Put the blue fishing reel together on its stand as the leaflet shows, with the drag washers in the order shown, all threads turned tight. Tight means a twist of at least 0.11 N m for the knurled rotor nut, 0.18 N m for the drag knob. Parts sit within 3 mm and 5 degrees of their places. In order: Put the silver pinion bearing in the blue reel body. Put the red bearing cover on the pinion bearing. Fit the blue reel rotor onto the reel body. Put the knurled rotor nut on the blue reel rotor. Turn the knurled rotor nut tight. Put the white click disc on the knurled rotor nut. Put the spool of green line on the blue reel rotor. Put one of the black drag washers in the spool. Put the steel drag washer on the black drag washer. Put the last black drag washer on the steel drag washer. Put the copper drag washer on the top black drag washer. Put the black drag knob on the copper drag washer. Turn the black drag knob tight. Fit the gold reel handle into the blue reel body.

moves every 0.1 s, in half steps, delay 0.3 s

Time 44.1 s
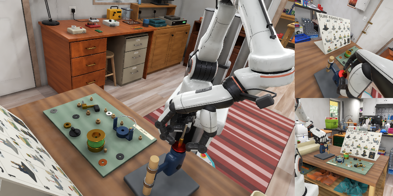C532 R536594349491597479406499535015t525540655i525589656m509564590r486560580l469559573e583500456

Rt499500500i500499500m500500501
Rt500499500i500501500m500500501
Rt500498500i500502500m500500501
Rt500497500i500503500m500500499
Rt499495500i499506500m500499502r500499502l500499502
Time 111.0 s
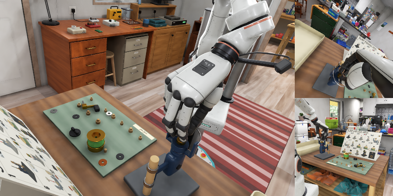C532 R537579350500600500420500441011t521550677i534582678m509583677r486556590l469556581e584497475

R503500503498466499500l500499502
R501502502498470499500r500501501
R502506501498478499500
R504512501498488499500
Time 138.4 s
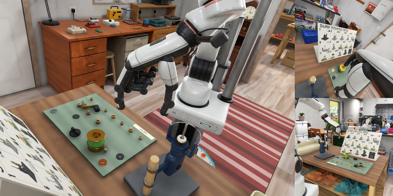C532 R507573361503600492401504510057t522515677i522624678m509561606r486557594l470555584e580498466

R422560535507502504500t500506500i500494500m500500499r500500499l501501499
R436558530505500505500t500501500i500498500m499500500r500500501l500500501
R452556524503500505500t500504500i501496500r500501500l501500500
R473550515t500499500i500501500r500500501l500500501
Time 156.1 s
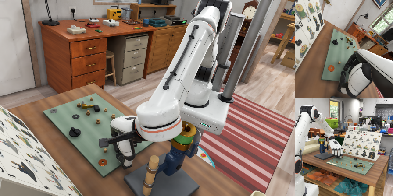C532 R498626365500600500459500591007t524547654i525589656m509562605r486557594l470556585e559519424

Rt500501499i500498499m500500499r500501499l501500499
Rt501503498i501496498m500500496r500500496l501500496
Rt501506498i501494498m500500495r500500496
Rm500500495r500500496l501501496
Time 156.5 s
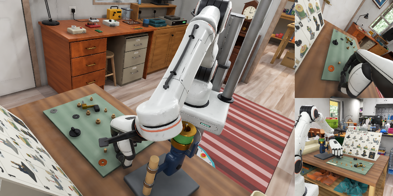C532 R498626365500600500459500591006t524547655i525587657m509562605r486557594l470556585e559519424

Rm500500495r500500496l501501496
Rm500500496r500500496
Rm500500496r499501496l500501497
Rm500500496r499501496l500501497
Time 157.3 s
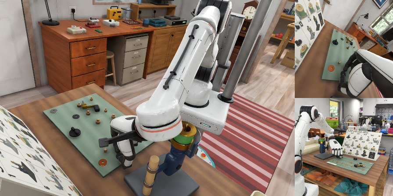C532 R498626364500600500459500591006t525547655i525586656m509562594r486557584l470558576e559519424

R504468501
R506452502
R510434501500496500500m500501499r500502499
R516422496500488500500
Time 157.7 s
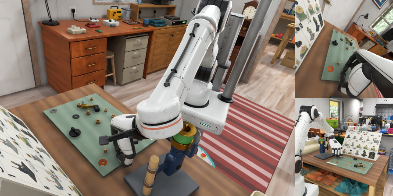C532 R498623364500600500459500591006t525547655i525586657m509563590r486559580l469559573e560519425

R525410490500478500500
R534404489502472501500
R539400488502470501500
R539400488500468500500
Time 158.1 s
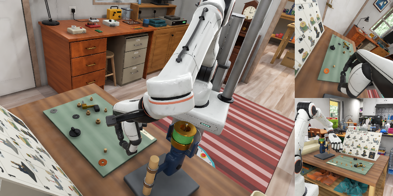C532 R500608364500600499453501588007t525547655i525586657m509564589r486561579l469559572e563515429

R541400486500470500500
R545402486502472501500
R553410481502470501500
R562422480500466500500
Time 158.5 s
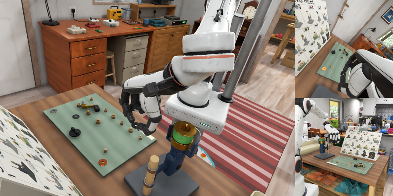C532 R507586361500600499434501575007t525547655i525586657m509564589r486561579l469559572e570508437

R567442477500464500500
R569466475500468500500
R570486474500472500500
R569500475498478499500
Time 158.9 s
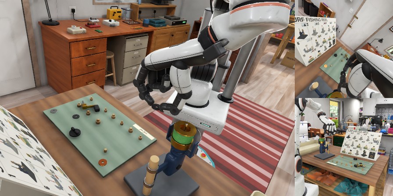C532 R518567356500600500418500558007t525547655i525586657m509564589r486561579l469559572e575504444

R555506480498484499500
R537508487498488499500
R520508495500492500500
R510506501501496498500
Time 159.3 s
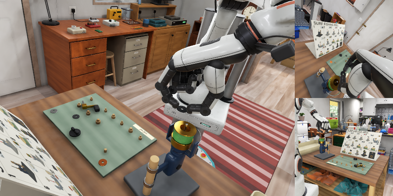C532 R532564350500600500409500541007t525547655i525586657m509564589r486561579l469559572e580503447

R506502502
R501500502498500499500
hold
R504502501
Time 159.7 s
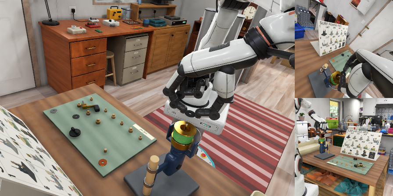C532 R536566349500600500407500536007t525547655i525586657m509564589r486561579l469559572e581502447

hold
hold
hold
R504510501
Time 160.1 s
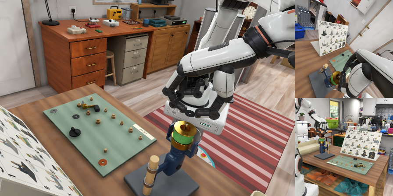C532 R536566349500600500407500536007t525547655i525586657m509564589r486561579l469559572e581502448

R504518501501500502500
R506524502503500503500
R506522502
R504520501
R504514501
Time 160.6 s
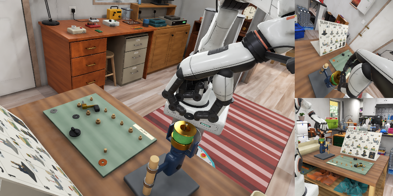C532 R536568349499600500407499536007t525547655i525586657m509564589r486561579l469559572e581502447

R503510503
R503508503
R504506501
R504506501
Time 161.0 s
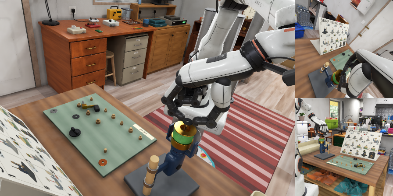C532 R536572349499600501407499536007t525547655i525586657m509564589r486561579l469559572e582503446

R504508501
R504508501
R504510501
R504512501
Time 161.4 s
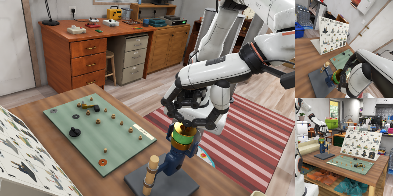C532 R536573349499600501407499536007t525547655i525586657m509564589r486561579l469559572e581503446

R504512501
R504510501
R504508501
hold
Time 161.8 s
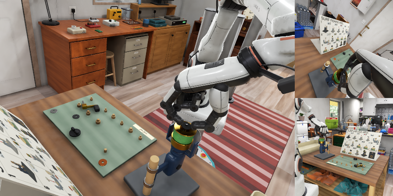C532 R536575349499600501407499536007t525547655i525586657m509564589r486561579l469559572e581503446

hold
hold
Rt500503499i501497499
Rt500499500i500499500
Ri500501500
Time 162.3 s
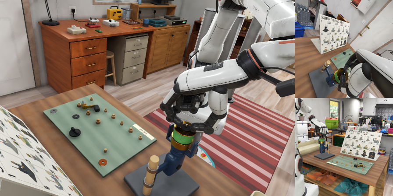C532 R536576349499600501407499536007t525547655i525586657m509564589r486561579l469559572e581503446

Rt500498500i499502500
Rt500497500i499503500
R503500503t500495500i499505500m500498506r500500504l501498504
Rm500497510r500498505l500498504
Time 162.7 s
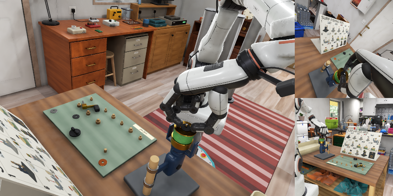C532 R536576349499600501407499536008t525546655i525586657m509564589r486561579l469559572e581503446

Rm500497511r500497510l501498508
Rm500500509l501498506
Rm500501506r500500505l500500504
Rm500500503r500500503l500500502
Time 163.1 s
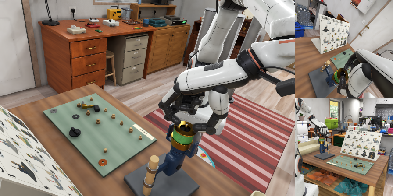C532 R536576349499600501407499536014t524542655i524592657m509562597r486559584l469557576e581503446

Rm500500502r500500503l500500503
R504496501
R504486501r500499502
R504472501
R504456501
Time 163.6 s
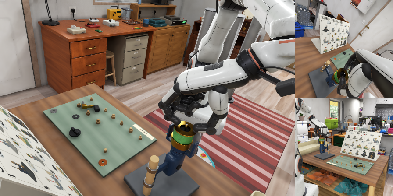C532 R536576349499600501407499536015t524541655i524592657m509561604r486558592l469556583e581503446

R489458511
R463478527500498500500
R439502541500494500500
R424520550500494500500
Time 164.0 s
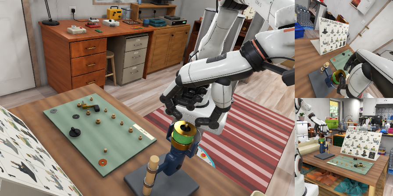C532 R536570349499600501407499536015t524541655i524592657m509562605r486557594l469556584e582503447

R419532554500494500500
R417534554499494502500
R417534554
R417534554499496502500
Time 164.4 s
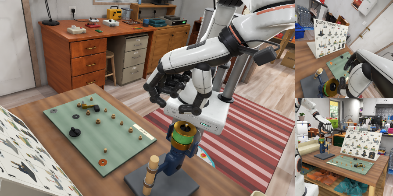C532 R523569357500600501405499533015t524541655i524592657m509562605r486557594l469556584e580500454

R416534556499494502500
R416534556499494504500
R416534556499494504500
R416534556
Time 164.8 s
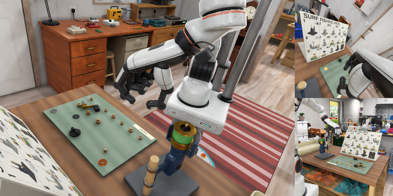C532 R505576368501600501404500529015t524541655i524592657m509562605r486557594l469556584e578499461

R416534556499496504500
R417534554499494504500
R416534556499494504500
R416532556501494504500
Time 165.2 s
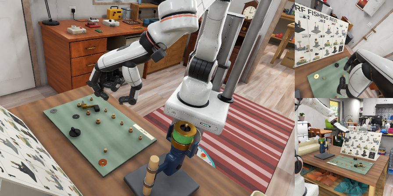C532 R486584379501600501403501524015t524541655i524592657m509562605r486557594l469556584e576498464

R416534556501496504500
R417534554499496504500
R414536555499494504500
R414536557499494504500
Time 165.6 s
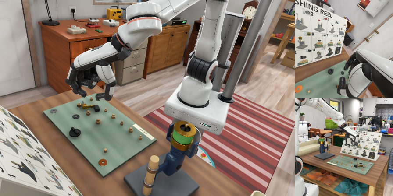C532 R467591391501600501402501519015t524541655i524592657m509562605r486557594l469556584e572499464

R417534554499496504500
R419534554499496504500
R428536549499496504500
R441540542499496504500
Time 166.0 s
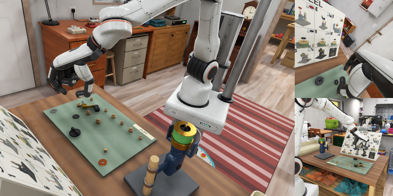C532 R449598402501600501401501515015t524541655i524592657m509562605r486557594l469556584e564501463

R459542528
R479540515
R494530507501500502500
hold
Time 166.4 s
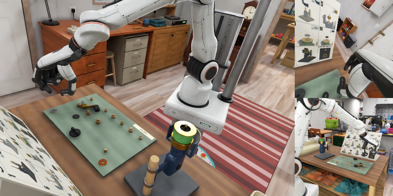C532 R433606412501600500401501511015t524541655i524592657m509562605r486557594l469556584e554504461

R502504501499500502500
hold
hold
hold
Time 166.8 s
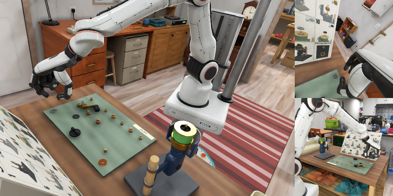C532 R429612414500600501401500511015t524541655i524592657m509562605r486557594l469556584e550505461

R504510499
R504524495
R505538491
R505542491
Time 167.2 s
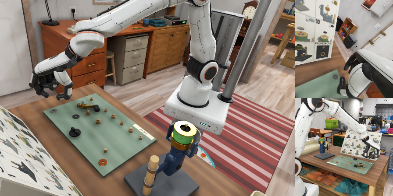C532 R429612414500600500401500511015t524541655i524592657m509562605r486557594l469556584e550505461

R504540493
R505536497
R504528501
R504520501
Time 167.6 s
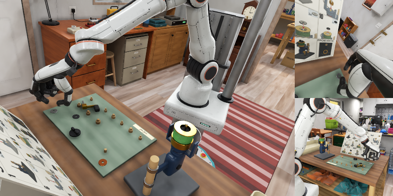C532 R429619412500600500401500511015t524541655i524592657m509562605r486557594l469556584e548507459

hold
hold
hold
hold
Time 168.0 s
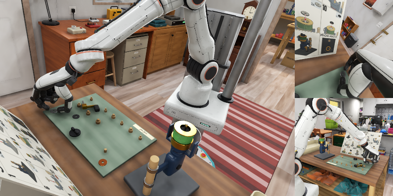C532 R429626412500600500401500510015t524541655i524592657m509562605r486557594l469556584e545509457

R503502503
hold
R503504503
hold
R504500501
R504500501
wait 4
Rt500502500i500498500
Rt500505500i501495500
hold
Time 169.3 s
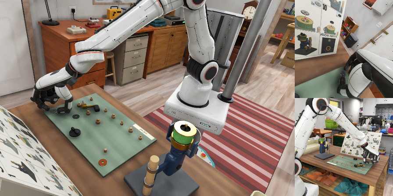C532 R430626412500600500401500511015t524541655i524592657m509562605r486557594l469556584e545509457

Ri501495500
Rt500502500i500495500
Rt500502500i500495500
Rt500498500i499500500
Rt500501499i500498499m500500499r500500499
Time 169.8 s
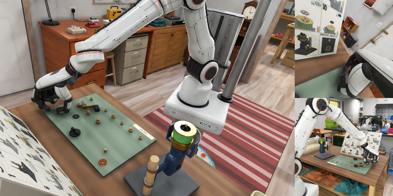C532 R429626412500600500401500511007t525546655i525587656m509562605r486557594l469556584e545509457

Rt500504498i501496498m500500496r500500496l501500497
R504502501t500507497i501493497m500500495l501501496
Rm500500495r500500496
Rm500500495r500500496l501501497
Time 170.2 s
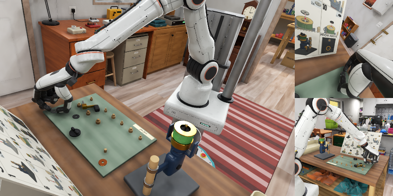C532 R430626412500600500401500511007t524545655i525585656m509562604r486557593l469556584e545509457

Rm500500496r500500496l501501497
Rt501506498m500500496r500501496l501501497
Rm500500496r500501496l500501497
Rm500500496r499501496l500500497
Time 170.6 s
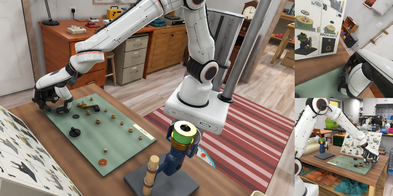C532 R430626412500600500401500511007t524545655i525585656m509562597r486557588l470557579e545509457

Rm500501496r499501496l500501497
R504500501
R504492501m500502498r500502498l500501498
R504480501
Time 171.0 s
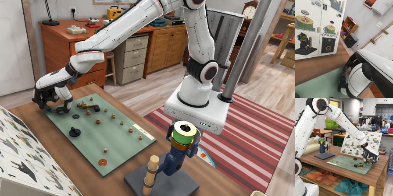C532 R430626412500600500401500511007t524545655i525585656m509562592r486558583l470558575e545509457

R504462501
R506450500t501507497i501494498m500500499r499502499
R522444489
R544442477
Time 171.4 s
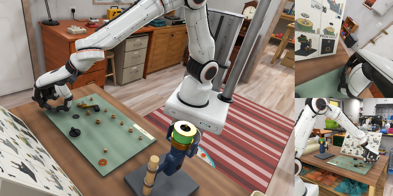C532 R430623412500600500401500511008t524545655i525584656m509564590r486559580l469559573e546508457

R568450465
R581456454
R589460450
R589460450
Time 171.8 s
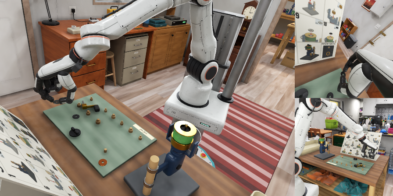C532 R436611408499600500401499511008t525545655i525584657m509564589r485561580l469559573e553505460

R588462452
R588462452
R590462450
R590462450
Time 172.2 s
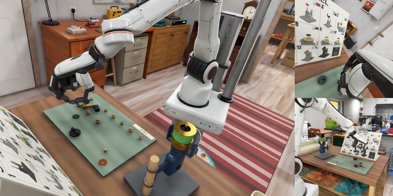C532 R454602398498600500401498511008t525545655i525584657m509564589r485561580l469559573e565501462

R590464450
R590462450501498496500
R589462450
R591462448
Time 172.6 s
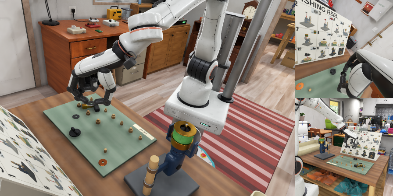C532 R472594387498600500401498511008t525545655i525584657m509564589r485561580l469559573e573499465

R591462448
R591462448
R589464450
R590462450
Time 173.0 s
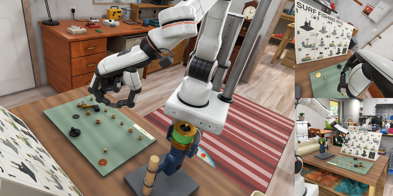C532 R491585376498600500401498511008t525545655i525584657m509564589r485561580l469559573e578498467

R590462450
R590462450
R586464451
R581468454
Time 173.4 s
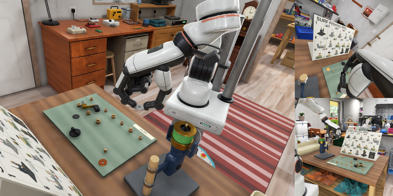C532 R509576365498600500401498511008t525545655i525584657m509564589r485561580l469559573e580498466

R573474460
R563478466
R549488474
R536496481
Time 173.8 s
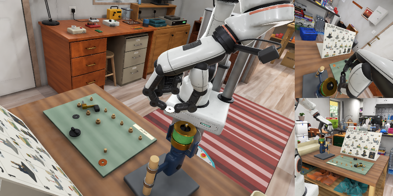C532 R526568355498600500401498511008t525545655i525584657m509564589r485561580l469559573e581499461

R522502489
R511500497499500498500
hold
hold
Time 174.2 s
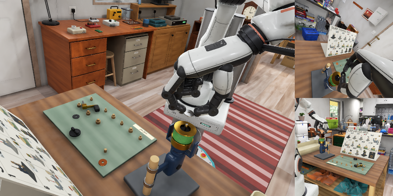C532 R535566350499600500401499511008t525545655i525584657m509564589r485561580l469559573e582500457

hold
R502510501498500499500
R502518501496500499500
R504522501496500501500
